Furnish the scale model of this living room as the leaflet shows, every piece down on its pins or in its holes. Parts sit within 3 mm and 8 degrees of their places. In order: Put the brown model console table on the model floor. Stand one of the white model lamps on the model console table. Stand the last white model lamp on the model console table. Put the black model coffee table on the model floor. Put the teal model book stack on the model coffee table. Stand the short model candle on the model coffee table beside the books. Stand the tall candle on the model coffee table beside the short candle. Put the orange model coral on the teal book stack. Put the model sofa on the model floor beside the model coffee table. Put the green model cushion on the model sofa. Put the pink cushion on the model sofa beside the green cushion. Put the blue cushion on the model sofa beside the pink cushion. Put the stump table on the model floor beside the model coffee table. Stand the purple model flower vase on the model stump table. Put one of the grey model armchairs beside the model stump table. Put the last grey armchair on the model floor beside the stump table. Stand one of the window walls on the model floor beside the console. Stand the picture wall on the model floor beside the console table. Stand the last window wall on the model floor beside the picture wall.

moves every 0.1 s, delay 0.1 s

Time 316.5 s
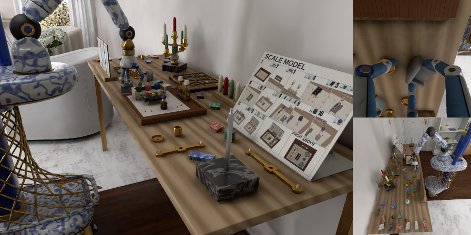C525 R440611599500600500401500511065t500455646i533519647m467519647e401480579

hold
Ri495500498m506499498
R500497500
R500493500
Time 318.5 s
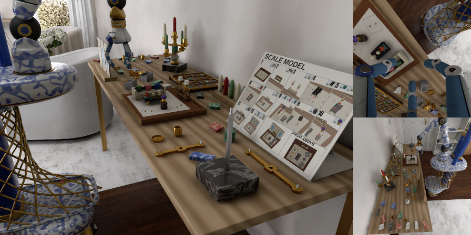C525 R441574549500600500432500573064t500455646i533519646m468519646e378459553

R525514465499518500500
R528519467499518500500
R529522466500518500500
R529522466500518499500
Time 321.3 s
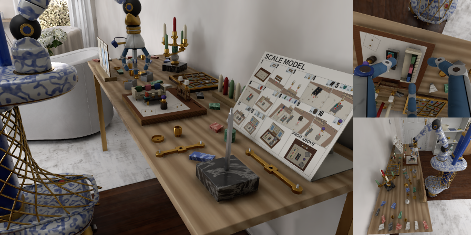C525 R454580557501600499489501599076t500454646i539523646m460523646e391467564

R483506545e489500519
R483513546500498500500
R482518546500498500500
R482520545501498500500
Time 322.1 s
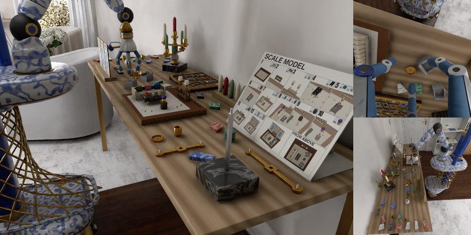C525 R439593599501600499484501599076t500454646i539523646m460523646e385471582

R487515534501498500500e496511519
R491510523
R495506515
R498502507
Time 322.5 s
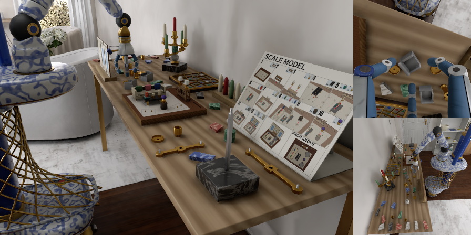C525 R434599612501600500481501598076t500454646i539523646m460523646e383476591

R499500501
hold
R500500500
R500501500
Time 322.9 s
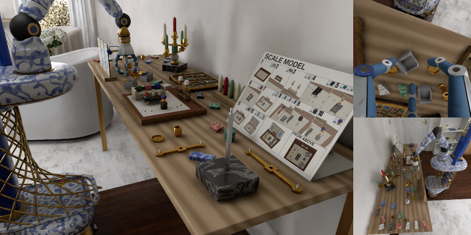C525 R434599613501600500481500598076t500454646i539523646m460523646e383476592

R500505500500499500500
R500510499500497500500
R500516500500496500500
R500519500500497500500
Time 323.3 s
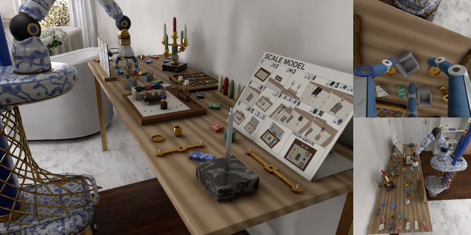C525 R434602613501600500478500598076t500454646i539523646m460523646e384477593

R500518500500498500500
R500515500
R500511499
R500508500
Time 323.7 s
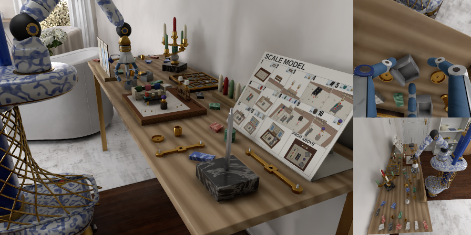C525 R434610613501600500476500597076t500454646i539523646m460523646e388482595

R500504500
hold
hold
Rt500509500m507496500
R500500500
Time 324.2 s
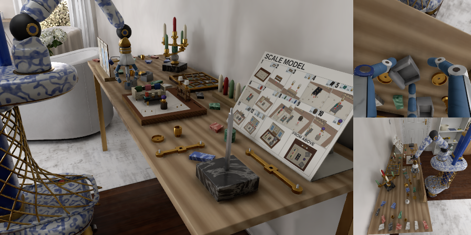C525 R434612613501600500476500597076t500454646i539523646m460523646e389483595

hold
hold
Rm502499500
Rm503498500
Rt500503501m504497501
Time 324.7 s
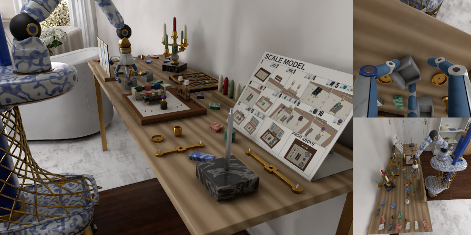C525 R434612613501600500476500597066t500462646i539523646m466520646e390483595

Rm505496500
Rt500504501m505496500
Rm505495499
hold
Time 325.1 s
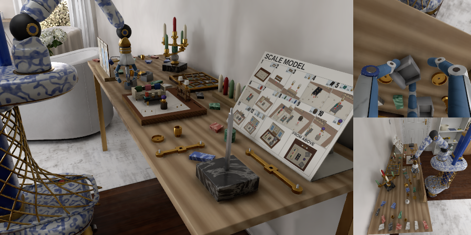C525 R434611613501600500476500597064t500462648i539523646m468519647e389483595

hold
R500494500
R500487500
R500481500
R500478500
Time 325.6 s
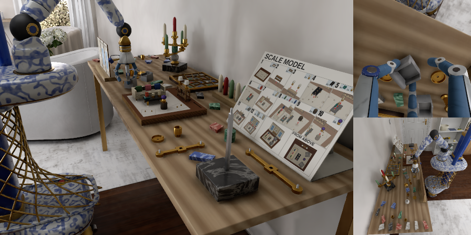C525 R434609613501600500476500597064t500462648i539523646m468519647e388481594

R500486499
hold
hold
R500497500
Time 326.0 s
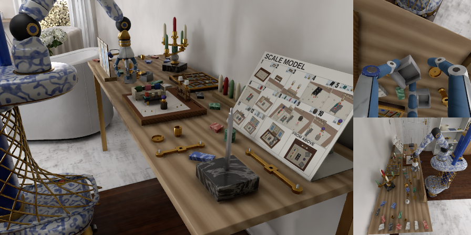C525 R434603613501600500476500597064t500462648i539523646m468519647e386478592

R500493500
R501488497500502500500
R503483492500503500500e493491494
R507478483500506500500e493489489
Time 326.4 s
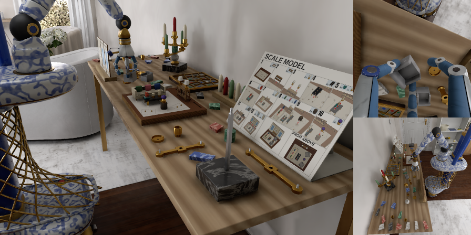C525 R434600613501600500477500597064t500462648i539523646m468519647e385476591

R511475475500510500500e495487484
R514475466500513500500e497487482
R516477461500515500500
R517477459499516500500
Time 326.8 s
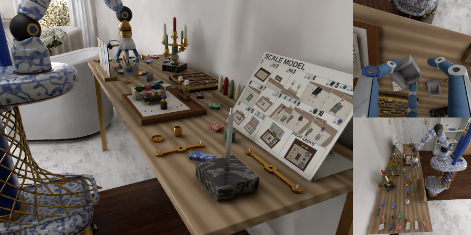C525 R439590602501600500491500600064t500462648i539523646m468519647e382471585

R517477458499516500500
R517478458499516500500
R518479458500516500500
R518482458500516500500
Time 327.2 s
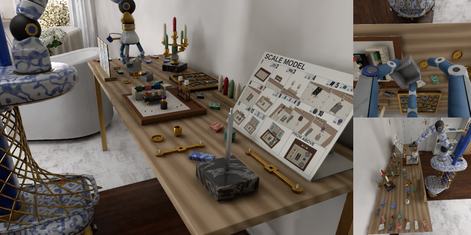C525 R446579583501600500516500599064t500462648i539523646m468519647e382466576

R517486459499516500500e507500492
R517496459499516500500e513505496
R518505459499516500500e519508496
R518513457499516500500e524512495
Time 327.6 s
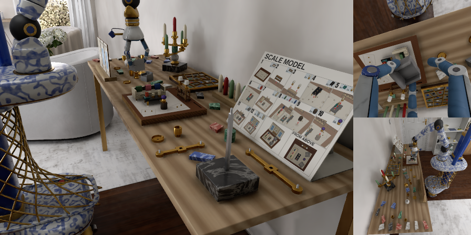C525 R453574564501600500540500592064t500462648i539523646m468519647e386466571

R517519459500516500500e527515495
R517521459500516499500
R518522458499516499500
R517522458499516499500
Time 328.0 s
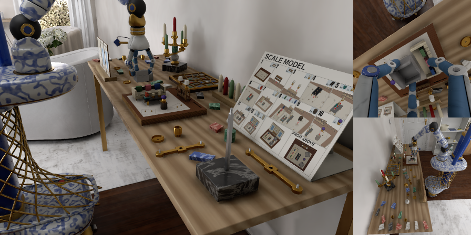C525 R461582545500600500562500579064t500462648i539523646m468519647e398473568

R517521459500515499500
R515521462500514499500
R513522467499513499500e524523489
R510522477499509499500
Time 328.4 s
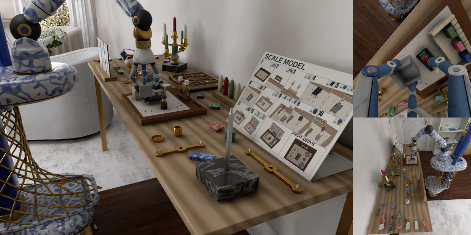C525 R468592527500600499578500562064t500462648i539523646m468519647e411482561

R506519486499505499500
R502513493
R500508498500501500500
R500504501
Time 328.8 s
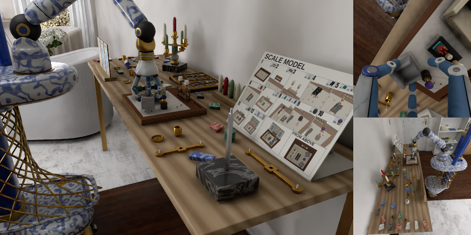C525 R471600519500600498584501554064t500462648i539523646m468519647e417489558

hold
hold
hold
R500502500
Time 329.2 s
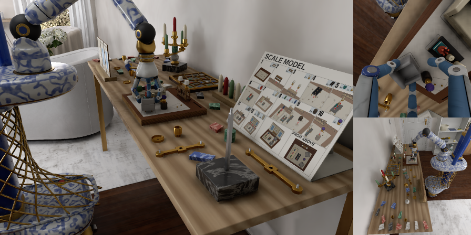C525 R471601520500600499584501554064t500462648i539523646m468519647e417490558

R501504500501500501500
R501505499501501501500
R500506499
R500505500
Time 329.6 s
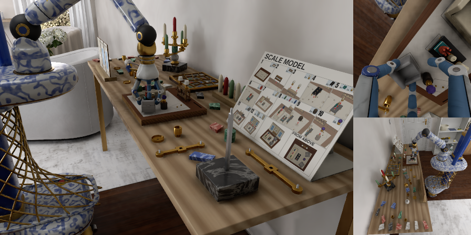C525 R471603519499600500585501553064t500462648i539523646m468519647e418491557

R500503500
R500502500
hold
hold
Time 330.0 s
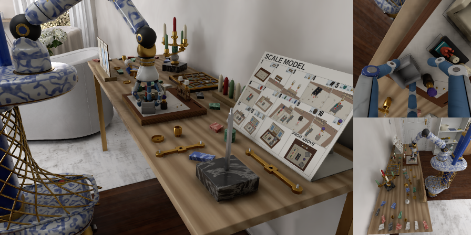C525 R471605519499600500585501553064t500462648i539523646m468519647e419492557

hold
Rt500483499m489506500
Rt500478498m485508499
Rt500478497m485509499
Rt500496499m495503499
Rt500509500m503498500
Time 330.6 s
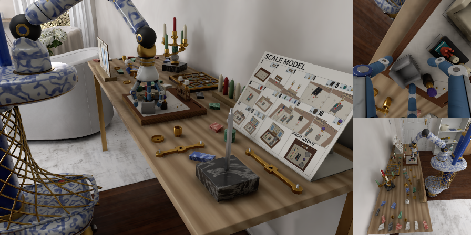C525 R471605519499600500585501553086t500443647i539523646m457526647e419492557

Rt500513501m506496500
hold
Rt500505500
hold
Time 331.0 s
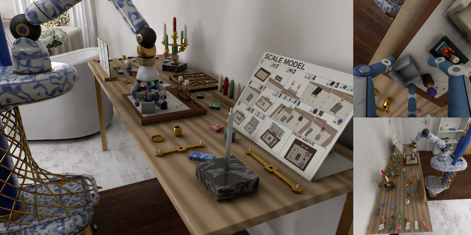C525 R471605519499600500585501553077t500452647i539523646m460524647e419492557

hold
hold
R500497500t500499500m499500500
R500493500
R500486500
